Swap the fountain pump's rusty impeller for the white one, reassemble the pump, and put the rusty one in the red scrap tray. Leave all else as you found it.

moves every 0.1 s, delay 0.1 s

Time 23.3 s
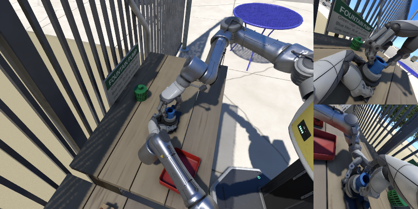C547 R515657384500600500409500458039t514522634i525577635m507577635r489544571e592600466 L514673383571541557562500422070t512492634i525404638m507407635r489453561e550651267

Rt500502500i500499500m500499500 Lt503461493
Rt501509499i500499499m500499499r500500499 Lt503461493
Rt501515498i500498499m500498499r500500497 Lt503461493
Rt501514498i499495499m500495498 Lt503461493
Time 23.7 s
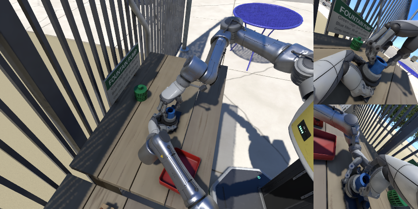C547 R515657384500600500409500458037t514522634i526576635m507575635r489544571e592600466 L514673383571541557562500422070t512492634i525404638m507407635r489453561e550651267

R500494500t501512498i499493499m500493498r500500497 Lt503461493
R500480500t501512498i499492499r500500497 Lt503461493
R504472504500501500500t501512498r500500497 Lt503461493
R510473514500504500500t501512498r500500497 Lt503461493
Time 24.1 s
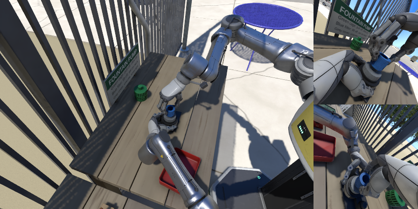C547 R515652384500600500409500458035t514524634i526575636m507575635r489544566e592598466 L514673383571541557562500422070t512492634i525404638m507407635r489453561e550651267

R517481526500507500500t501512497r500501497 Lt503461493
R523492537500509500500t501513497r500501497 Lt503461493
R528502543500511499500t501513497r500501497 Lt503461493
R529507544500513499500t501512498r500501498 Lt503461493
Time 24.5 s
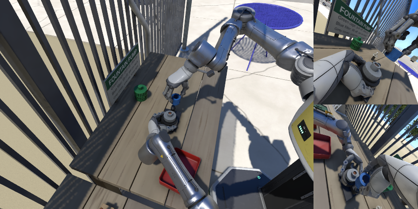C547 R523646397500600500405500469035t514523634i526575636m507575635r489545563e604590471 L514673383571541557562500422070t512492634i525404638m507407635r489453561e550651267

R525514539500512500500t501512498 Lt503461493
R519525530500508500500t501512498r500502499 Lt503461493
R513536519500504499500t501513498e514506504 Lt503461493
R506543509t501513498 Lt503461493
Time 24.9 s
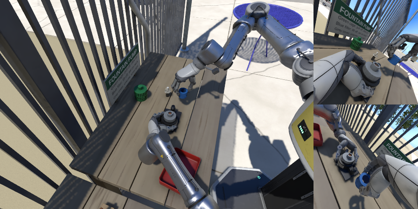C547 R533654413500600499401499483035t514523634i526575636m507575635r489546561e622588477 L514673383571541557562500422070t512492634i525404638m507407635r489453561e550651267

R501541502t501513497 Lt503461493
R500533499t501513497 Lt503461493
R501524499t501513497 Lt503461493
R501518500t501513498 Lt503461493
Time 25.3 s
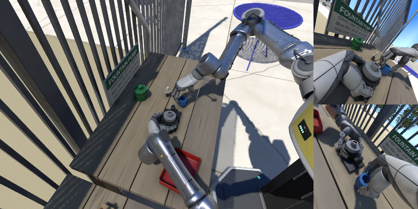C547 R534670414500600500401500484035t514523634i526575636m507575635r489547560e621595478 L514673383571541557562500422070t512492634i525404638m507407635r489453561e550651267

R500511500t500507499i500496499m500497499 Lt503461493
Rt500501500i500499500m500499500 Lt503461493
R500499499t500500499i500501500m500501500 Lt503461493
Rt500500499m500501500 Lt503461493
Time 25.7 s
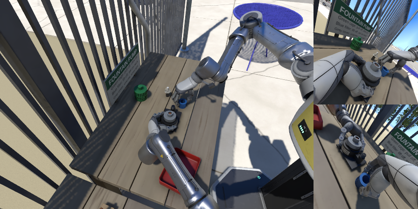C547 R534674414500600500401500484036t514522634i526575636m507575635r489547560e621599478 L514673383571541557562500422070t512492634i525404638m507407635r489453561e550651267

Rt500499500i500501500m500501500 Lt503461493
Ri500501500m500501500 Lt503461493
Rt499496500i500505500m500505500 Lt503461493
Rt499493500i500510500m500509500r500498505 Lt503461493
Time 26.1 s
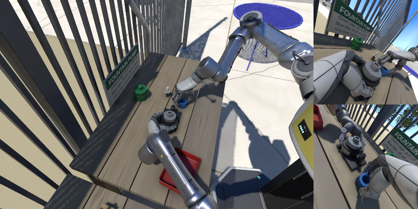C547 R534674414500600500401500484040t514521634i526577636m507576635r489547560e621599478 L514673383571541557562500422070t512492634i525404638m507407635r489453561e550651267

Rt498491500i500511500m500512500r500497507 Lt503461493
Rt499491501i500510500m500510500r500497507 Lt503461493
Rt499495500m500506500r500499505 Lt503461493
Rt500499500r500500504 Lt503461493
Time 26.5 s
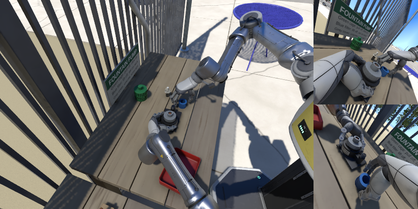C547 R534674414500600500401500484061t512511634i526589636m507589635r489544567e621599478 L514673383571541557562500422070t512492634i525404638m507407635r489453561e550651267

R500496500 Lt503461493
R500485500 Lt503461493
R500472500 Lt503461493
R500462499 Lt503461493
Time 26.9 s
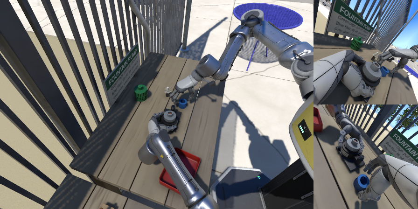C547 R534670414500600500401500484065t512510634i526592636m507591635r489544571e621597478 L514673383571541557562500422070t512492634i525404638m507407635r489453561e550651267

R498457497500502500500t500498500i500502500m500503500 Lt503461493
R494461490500508500500t499496500i500504500m500504500 Lt503461493
R489470483500517500500m500504500e472499493 Lt503461493
R485484477500530499500m500502500e450512487 Lt503461493
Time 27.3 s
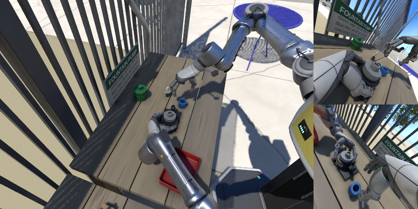C547 R533654413500600500401500489069t512508634i526594636m507594635r489544571e621589477 L514673383571541557562500422070t512492634i525404638m507407635r489453561e550651267

R482494472500540499500e432523479 Lt503461493
R480499468501544500500e419527465 Lt503461493
R478499466501545500500e416522453 Lt503461493e501499505
R478500464501545500500e422502444 Lt503461493e500500505
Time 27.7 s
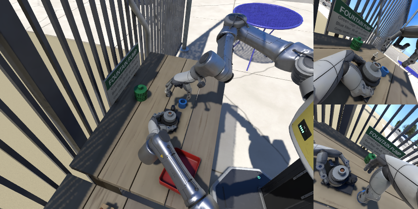C547 R524649399500600499414501550073t511506634i526596636m507596635r489544571e595596468 L514673383571541557562500422070t512492634i525404638m507407635r489453561e550651267

R480502466501543499500e433480441 Lt503461493
R483502473502538500500e450470447 Lt503461493
R488505481502529500500e466474457 Lt503461493
R492512488501516500500e481485474 Lt503461493
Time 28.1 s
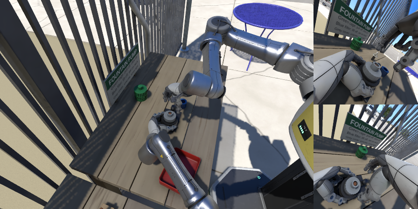C547 R517650387500600499453501588073t511506634i526596636m507596635r489544571e568591444 L514673383571541557562500422070t512492634i525404638m507407635r489453561e550650267

R496515494e491492487 Lt503461493
R499511498e496497494 Lt503461493
Lt503461493
Lt503461493
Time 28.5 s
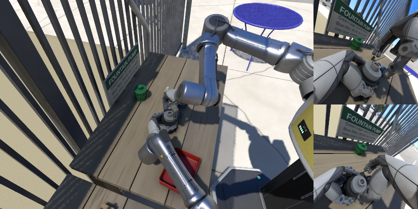C547 R515655384500600500466500594073t511506634i526596636m507596635r489544571e562586436 L514673383571541557562500422070t512492634i525404638m507407635r489453561e550651267

Lt503461493
R500502501t500502500i500499500m500498500 Lt503461493
R500509501t501504500i500497500m500496500e499497498 Lt503461493
R501515501e498495496 Lt503461493
R501514500t500501500i500501500m500499500e498499497 Lt503461493
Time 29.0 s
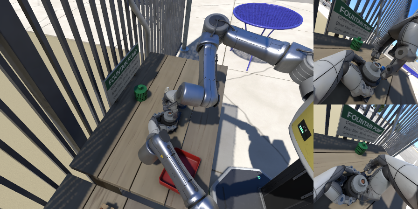C547 R515658384500600500466500594068t512509634i526594636m507593635r489544571e562585436 L514673383571541557562500422070t512492634i525404638m507407635r489453561e550651267

R500512500t500510500i499496500m500495500r500500499 Lt503461493
R500512500t500502500i500499500m500498500r500499500 Lt503461493
R500510500t500503500i500497500m500495500r500500501 Lt503461493
R500506500t500499500i500497500m500495500r500500501 Lt503461493
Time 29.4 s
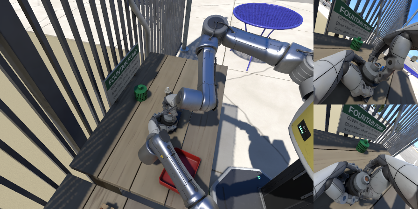C547 R515664384500600500466500594060t512514634i526591636m507589635r489543571e561587435 L514673383571541557562500422070t512492634i525404638m507407635r489453561e550651267

Rt500499500m500495500 Lt503461493
Ri500496500m500495500 Lt503461493
Ri500496500m500500499 Lt503461493
Ri500495500m500501500 Lt503461493
Ri500495500 Lt503461493
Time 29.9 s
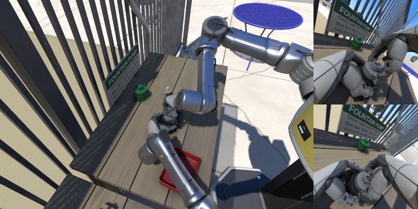C547 R515665384500600500466500594057t512513634i525587636m507585636r489544572e561588435 L514673383571541557562500422070t512492634i525404638m507407635r489453561e550651267

Rt500502500i500498500m500499500 Lt503461493
Rt501516498i499492498m500492498r500500498 Lt503461493
Rt502529495i499486497m500486496r500500497 Lt503461493
Rt503535491i498481496m499483495r500500497 Lt503461493
R501499500500498500500t503534492r500500497 Lt503461493
R501499500500491500500t503536491i498480496m499481495r500500497 Lt503461493
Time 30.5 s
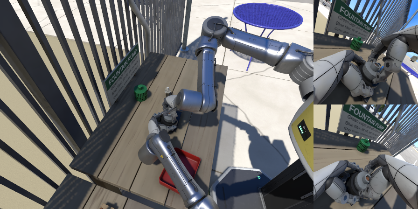C547 R515665384500600500466500594051t513516634i526583635m507584635r489544569e561588435 L514673383571541557562500422070t512492634i525404638m507407635r489453561e550651267

R500499501500480500500t503535491i498479496r500500497 Lt503461493
R500499501499465500500t503535491r500500497 Lt503461493
R501499501499454500500t503536490m501482495r500501497e526495532 Lt503461493
R501499501500449500500t503536490i499480496r500501497 Lt503461493
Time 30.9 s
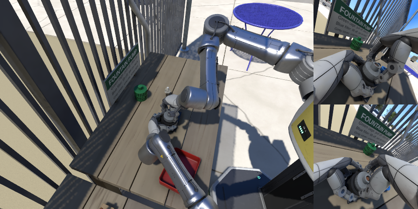C547 R515665384500600500440500580050t513516634i525583635m506584635r489544565e565587441 L514673383571541557562500422070t512492634i525404638m507407635r489453561e550651267

R501499500500448501500t502536490r500501497e534495534 Lt503461493
R501499500499449501500t502536490r500501498 Lt503461493
R500499500499449500500t502536490r500501499 Lt503461493
R500499500499448500500t502536491r500502499e528488519 Lt503461493
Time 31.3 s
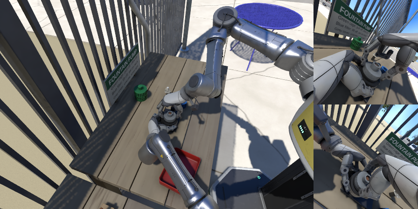C547 R515665384500600501401500516050t513517634i527582635m507584635r489545561e579585455 L514673383571541557562500422070t512492634i525404638m507407635r489453561e550650267

R501499500499450500500t502536490 Lt503461493
R501500500499456500500t502536491 Lt503461493
R501500500499460499500t502536491 Lt503461493
R501500500499466499500t502536490 Lt503461493
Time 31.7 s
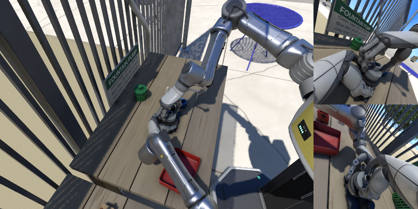C547 R515665384500600501416501446050t513517634i527582635m507584635r489547560e587578460 L514673383571541557562500422070t512492634i525404638m507407635r489453561e550651267

R500499501499476500500t502536490 Lt503461493
R499499501500483501500t502536490e487477479 Lt503461493
R499499501501485501500t502536491 Lt503461493
R500499501501485500500t502536491 Lt503461493i500507501
